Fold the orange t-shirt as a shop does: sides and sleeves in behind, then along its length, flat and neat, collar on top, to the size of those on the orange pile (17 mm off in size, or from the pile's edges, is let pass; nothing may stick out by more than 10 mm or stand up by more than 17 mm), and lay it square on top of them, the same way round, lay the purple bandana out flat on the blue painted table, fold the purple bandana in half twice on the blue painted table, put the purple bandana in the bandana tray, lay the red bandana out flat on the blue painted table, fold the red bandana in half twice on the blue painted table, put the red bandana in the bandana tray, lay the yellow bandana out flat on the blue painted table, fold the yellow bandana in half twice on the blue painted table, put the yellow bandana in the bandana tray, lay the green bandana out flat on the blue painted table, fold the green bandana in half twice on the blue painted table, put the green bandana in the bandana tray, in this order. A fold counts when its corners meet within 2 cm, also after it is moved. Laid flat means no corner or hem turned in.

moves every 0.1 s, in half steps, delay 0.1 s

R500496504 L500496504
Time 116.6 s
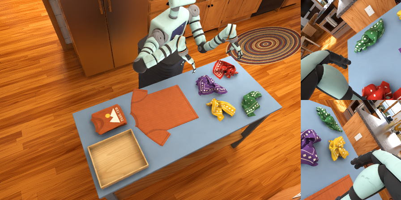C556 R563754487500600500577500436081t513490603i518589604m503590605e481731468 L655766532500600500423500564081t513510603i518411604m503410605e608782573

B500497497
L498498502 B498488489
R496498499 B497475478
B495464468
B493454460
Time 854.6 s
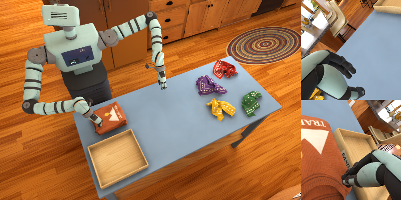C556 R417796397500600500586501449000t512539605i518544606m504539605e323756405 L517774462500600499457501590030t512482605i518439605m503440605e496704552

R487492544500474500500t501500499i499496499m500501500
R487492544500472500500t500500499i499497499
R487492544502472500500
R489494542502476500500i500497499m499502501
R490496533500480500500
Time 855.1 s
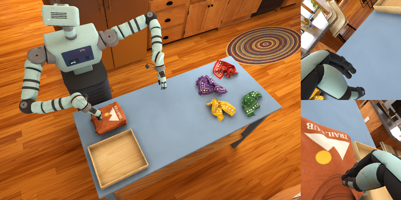C556 R415794409500600500596500471000t512538604i518542606m504540604e319756405 L517774462500600499457501590030t512482605i518439605m503440605e496704552

R491496525500484500500
R494496517502488500500
Rt500500499i501500500
R496498502
hold
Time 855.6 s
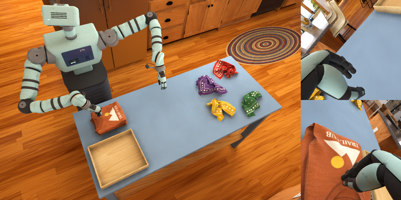C556 R413794415500600501599500484000t512538604i519542605m503540604e318756405 L517774462500600499457501590030t512482605i518439605m503440605e496704552

Rt500501499
hold
R498496502
R499498506500496498500
R501500512498492498500
R502502518498488500500
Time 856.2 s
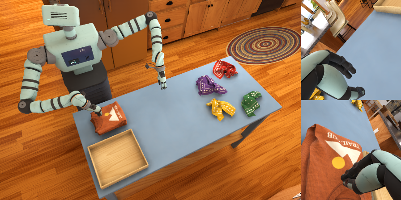C556 R414794416500600500599500486000t512537603i519542605m503541605e318756405 L517774462500600499457501590030t512482605i518439605m503440605e496704552

R503504524500482500500
R503506528500478500500
R504506530500478500500
R504508530500480498500
R503508526500482498500
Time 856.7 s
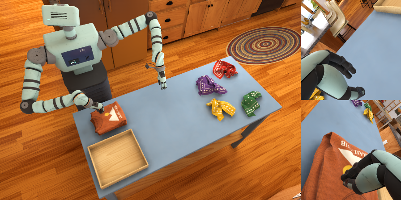C556 R415796423500600500600500504000t512537603i519542605m503541605e320757405 L517774462500600499457501590030t512482605i518439605m503440605e496704552

R500508520500486500500
R500510514500490500500
R497512508
R495514505
R492514503
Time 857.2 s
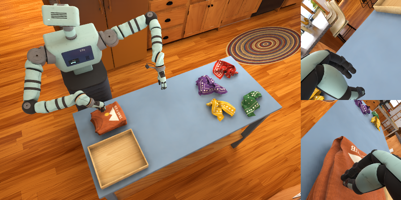C556 R416800427500600500599500513000t512537603i519542605m503541605e321759406 L517774462500600499457501590030t512482605i518439605m503440605e496704552

R492514501t499501499
R492512499t500508498i499494497m500495499
R492508499t501516495i498489495m501493498
R490504499t503520494i497487494m501491497
R486502500t503519493
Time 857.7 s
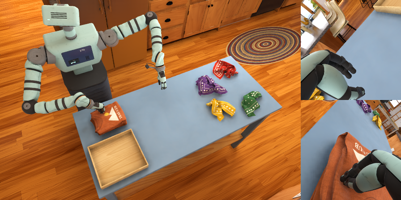C556 R414804427500600500599500513000t511539603i520538604m502539605e320762407 L517774462500600499457501590030t512482605i518439605m503440605e496704552

R482500498t503518493i497493496
R480498499i498490495
R477500497
R475500497t505518492m503491495
R475500497t505517493i498488494
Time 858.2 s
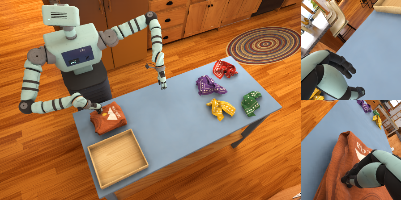C556 R410804426501600500599499513000t510542603i518538604m502540606e315761408 L517774462500600499457501590030t512482605i518439605m503440605e496704552

R475500495i498489494
R475500497
R475500497
R479500497
R482500498
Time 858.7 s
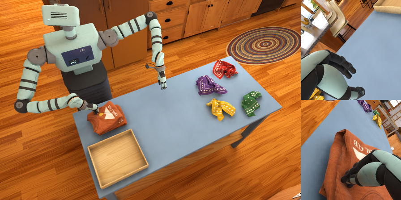C556 R404805425501600499599499513000t510543603i518537604m502540606e309760408 L517774462500600499457501590030t512482605i518439605m503440605e496704552

R486500498
R490498499
R492492499500504500500
R494484499500510500500
R496472499500514500500
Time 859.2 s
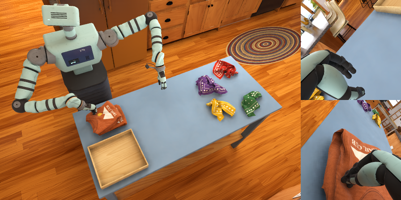C556 R401804424501600499599499511000t511543603i518537604m502540606e306759408 L517774462500600499457501590030t512482605i518439605m503440605e496704552

R498462498500516500500
R498460500500518500500
R498462500500518500500
R498468500500514500500
R498478500500510500500t502496501i500503501m502500499
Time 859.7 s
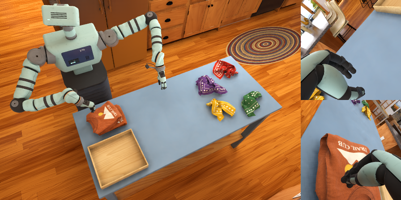C556 R401794424500600499600500495000t511543603i518537604m502540606e306756406 L517774462500600499457501590030t512482605i518439605m503440605e496704552

R498488500t502494501i500504502m502502499
Ri501504501
Rt501495500
Rt500495501i501502501
Rt500496500i501503501m499500500
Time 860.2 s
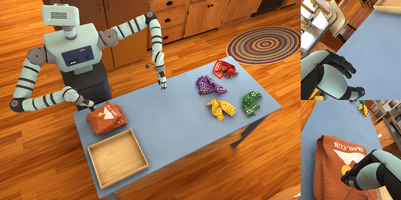C556 R401793423500600500600500492000t511541603i518539604m503542606e307754406 L517774462500600499457501590030t512482605i518439605m503440605e496704552

Rt500497500i502503501m499499500
Rt499497500
Rt499498500i502502501
hold
hold
Rt499499500
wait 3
R498498502500502500500t498497500i502503501m500501500
R500498502500504500500t498483504i502517504m499514504
R504496501500506500500t496462503i503537503m499535504
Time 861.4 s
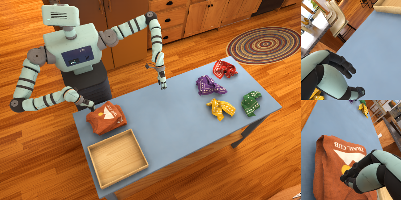C556 R401793424500600500600500491000t511540601i520539605m502542606e307754406 L517774462500600499457501590030t512482605i518439605m503440605e496704552

R510496501500508500500t498455501i502543500m498541501
R514496500500512498500t501463498i498535497m501536497
R514496502500516498500t502477497i498522496m502520496
R516496502500518500500t502489498i496511497m502510497
R520496501500518500500t502495499
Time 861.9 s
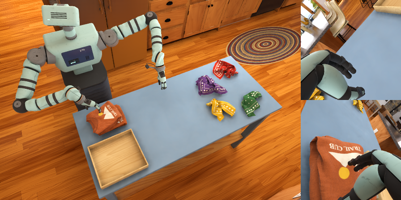C556 R405792424501600500598499482080t510493604i522585606m502587607e311756405 L517774462500600499457501590030t512482605i518439605m503440605e496704552

R523496503500520500500i498502499m501501499
R523496503500522500500t501500500i499500500
R524496501500522500500t501500500
R524496501500524500500
R527496503500524500500t501500500
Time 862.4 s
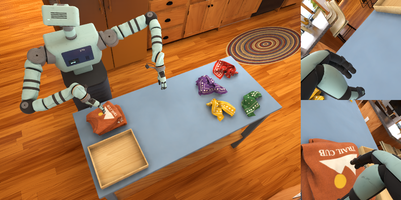C556 R412792424500600500593500463081t511489603i519588605m503590605e321757405 L517774462500600499457501590030t512482605i518439605m503440605e496704552

R527496503500524498500i499500500
R527496503500524498500
R527496503498524500500
R525496503498522500500
R525496503500522500500
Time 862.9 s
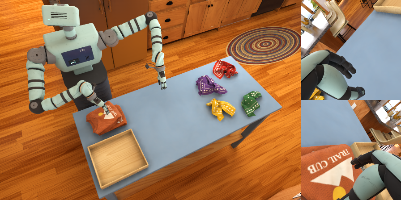C556 R420792424500600500581500442081t512489603i518589604m503590605e333758407 L517774462500600499457501590030t512482605i518439605m503440605e496704552

R522496501500522500500
R520496501500520500500
R520496501500516498500
R518496502500514498500
R514496502500514500500
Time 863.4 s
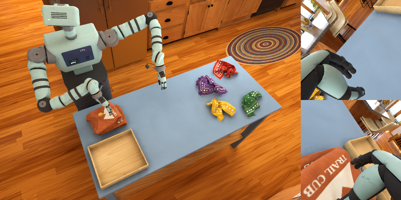C556 R427792424500600500569500427081t512489603i518589604m503590605e343758409 L517774462500600499457501590030t512482605i518439605m503440605e496704552

R510496501500512500500
R508496501
R506498501500504500500
R502500502
R500504502
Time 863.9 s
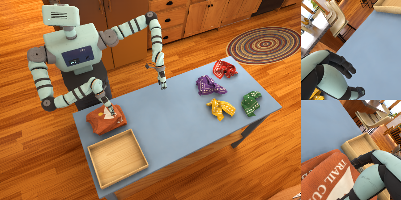C556 R431792424500600501562501421081t512489603i518589604m503590605e348758411 L517774462500600499457501590030t512482605i518439605m503440605e496704552

R500508500
R500514500
R500518502
R500518502
R498518502
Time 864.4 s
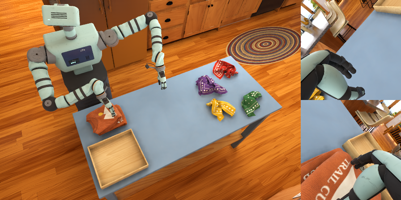C556 R432795424500600501561501421081t512489603i518589604m503590605e349760412 L517774462500600499457501590030t512482605i518439605m503440605e496704552

R498516500
R498510500
R498506502
hold
hold
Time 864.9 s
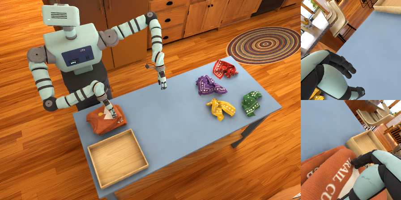C556 R432800424500600501562501421081t512489603i518589604m503590605e348762413 L517774462500600499457501590030t512482605i518439605m503440605e496704552

hold
R498498500
hold
hold
R496500500
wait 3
R498498502
hold
hold
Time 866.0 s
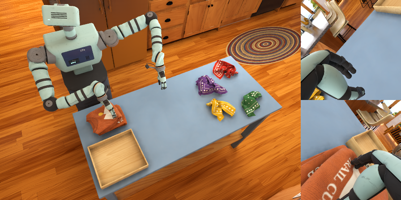C556 R432800424500600501562501421081t512489603i518589604m503590605e348762413 L517774462500600499457501590030t512482605i518439605m503440605e496704552

R496498500
R496500500
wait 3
R498498502
hold
R498498500
hold
hold
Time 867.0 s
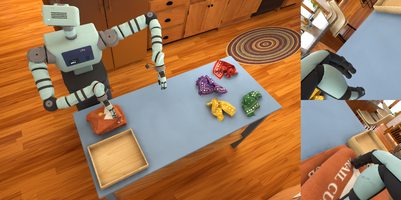C556 R432801424500600501562501421081t512489603i518589604m503590605e348763413 L517774462500600499457501590030t512482605i518439605m503440605e496704552

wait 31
Ri500501500
hold
hold
hold
hold
hold
R496502500498500498500
R496506502496500497500
R498506502496500497500
R498504500496500497500
R496504500496500497500
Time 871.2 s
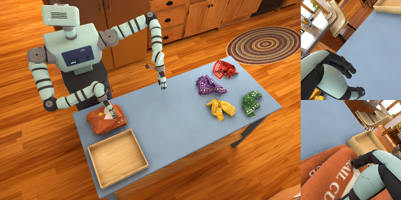C556 R432802424502600498562498421081t512489603i518589604m503590605e348764414 L517774462500600499457501590030t512482605i518439605m503440605e496704552

R496504502496500497500
R498504500m500499500
R498504500498500498500
Rt501501501
hold
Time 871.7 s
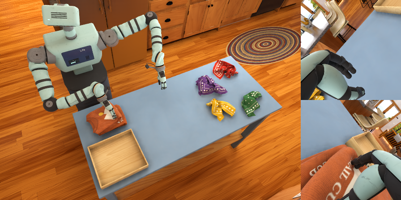C556 R432804424504600494561493421081t512489603i518589604m504590605e347765414 L517774462500600499457501590030t512482605i518439605m503440605e496704552

hold
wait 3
Rt501502500
hold
hold
hold
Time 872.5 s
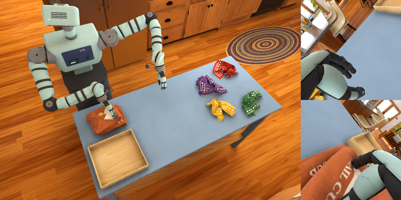C556 R432804424504600494562493422081t513489603i518589604m504589605e347765414 L517774462500600499457501590030t512482605i518439605m503440605e496704552

hold
Rt501502500i500502499
hold
Rt501503500
Rt501503501
Rt501504501m499500500
Rt501505501
Ri501503499
Rt501503501
Rt501501500m500501500
R498500500
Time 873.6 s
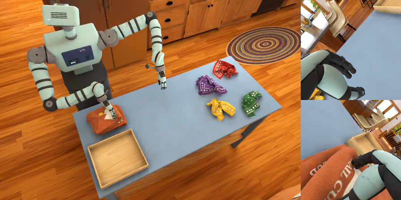C556 R432804424504600494562493422081t513493603i518590604m503589605e347765414 L517774462500600499457501590030t512482605i518439605m503440605e496705552

hold
hold
Ri500499500
hold
Rt500501500i500499500
Ri500499500
Rm500500501
Ri500498501
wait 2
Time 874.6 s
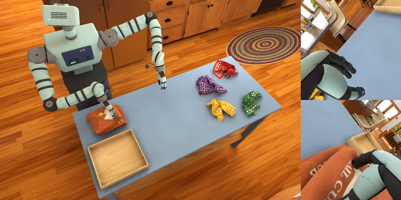C556 R432804424504600494561493421081t513493603i518590604m503590606e347765414 L517774462500600499457501590030t512482605i518439605m503440605e496704552

Rm501500500
hold
Rm500500499
Rm500500499
hold
R500500500i501499501
R504500500500502500500
R506500497500504500500
R508500497500506500500
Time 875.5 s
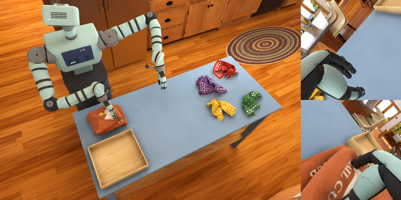C556 R433804424504600494561493421081t513493603i518588605m504589605e347765414 L517774462500600499457501590030t512482605i518439605m503440605e496704552

R508500497500506500500
R510500497500506500500
R511500495500508500500i501502499
R513500494502508500500i500503499
R513500494502508500500
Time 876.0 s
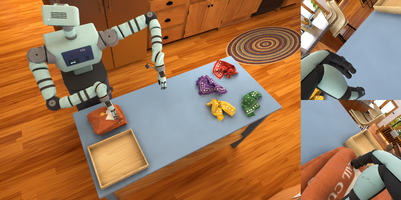C556 R435804423503600494556493417081t512493603i518586605m504589605e351765416 L517774462500600499457501590030t512482605i518439605m503440605e497705552

R513500494500508500500t502501500i501504498m500501500
R513500494500510500500i501504498
R514500496500508500500
R514500496500508500500m499502500
R511500495500508500500
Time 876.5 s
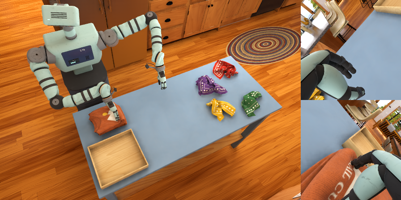C556 R439804422503600495549494413081t513493602i518588605m504589605e355765418 L517774462500600499457501590030t512482605i518439605m503440605e497705552

R509500495502506500500t503501500
R508500497502506500500i501505498
R508500497
R506500497500502500500t502500501
R502500498500502500500
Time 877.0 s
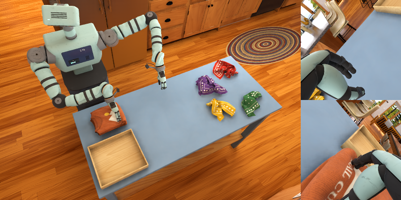C556 R442804421502600495545495411081t514493602i518589604m503590605e359765420 L517774462500600499457501590030t512482605i518439605m503440605e497705552

Rt501501501m501501501
Rm501501500
hold
hold
Ri501502499
hold
hold
Rt501501500
hold
hold
hold
hold
hold
Rt500501500
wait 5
Ri500502499
hold
Rm500500501
Rm500500501
Rm500501500
Rm500501499
hold
hold
R498498500i501503498
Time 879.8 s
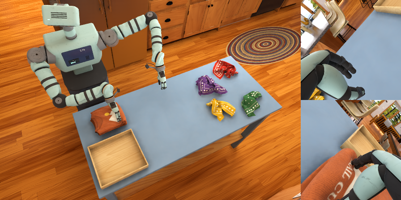C556 R443804420502600495544494410081t513493603i517589604m503590605e359765421 L517774462500600499457501590030t512482605i518439605m503440605e497705552

R498494500
R498488500
R498482500i501503498
R498476502t500499500i501503498
R498472502t500497501i500502499e507486495
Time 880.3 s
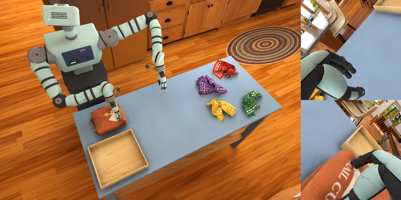C556 R443802420502600495544495410081t513494603i518589604m503590605e359764420 L517774462500600499457501590030t512482605i518439605m503440605e496704552

R498470502t500496500i500501499
R498470500m500499500
R496472502
R495472507498502498500
R492468513494502497500i500503499
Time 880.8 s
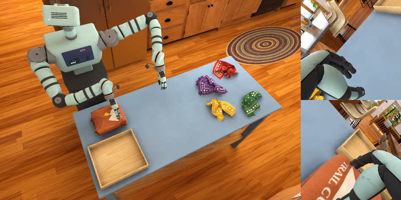C556 R443794421502600495544495410081t513490603i518586605m503589605e360762419 L517774462500600499457501590030t512482605i518439605m503440605e496704552

R488464520489500495500t499500500
R485462526487500494500
R483462528485500494500
R484462530485500494500e507504509
R482464532485502494500e510508513
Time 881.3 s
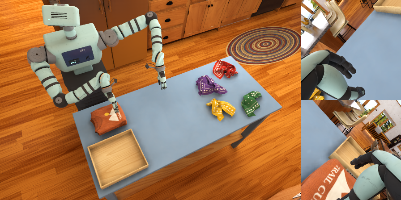C556 R440786426507599485543484411081t512490603i518588605m503589605e361763420 L517774462500600499457501590030t512482605i518439605m503440605e496704552

R482466532483502492500
R484468532485500492500
R485470528487500494500
R487474526487500496500
R488482520490500497500e504532534
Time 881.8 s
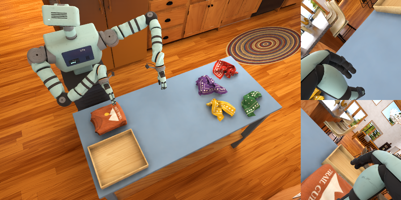C556 R437777434514595472541468414081t512490603i518588605m503589605e363768426 L517774462500600499457501590030t512482605i518439605m503440605e496704552

R492488513494500497500e501526528
R495492507e502512514
Re502502504
R496498500
hold
